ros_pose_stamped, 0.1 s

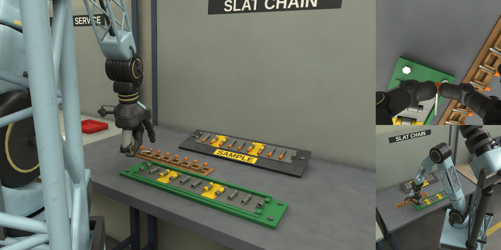R 517 -210 63, 18 -8 -98, 92 -35 19, 3, tips 0 -14 158, 30 99 175, 0 11 160, -30 94 176. Camera -375 -205 394, 95 -19 -26, -19 -98 2
pose: {position: {x: 0.5167, y: -0.2097, z: 0.0635}, orientation: {x: 0.821, y: 0.562, z: 0.049, w: 0.085}}
gripper: {position: 0.0025}
thumb: {thumb_x: 0.0000, thumb_y: -0.0144, thumb_z: 0.1579}
index: {index_x: 0.0303, index_y: 0.0986, index_z: 0.1753}
middle: {middle_x: 0.0000, middle_y: 0.0114, middle_z: 0.1598}
ring: {ring_x: -0.0303, ring_y: 0.0941, ring_z: 0.1760}

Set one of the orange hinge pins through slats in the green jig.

pose: {position: {x: 0.5019, y: -0.2104, z: 0.0634}, orientation: {x: 0.764, y: 0.638, z: 0.062, w: 0.077}}
gripper: {position: 0.0000}
thumb: {thumb_x: 0.0000, thumb_y: 0.0003, thumb_z: 0.1483}
index: {index_x: 0.0303, index_y: 0.0985, index_z: 0.1753}
middle: {middle_x: 0.0000, middle_y: -0.0113, middle_z: 0.1449}
ring: {ring_x: -0.0303, ring_y: 0.0942, ring_z: 0.1759}
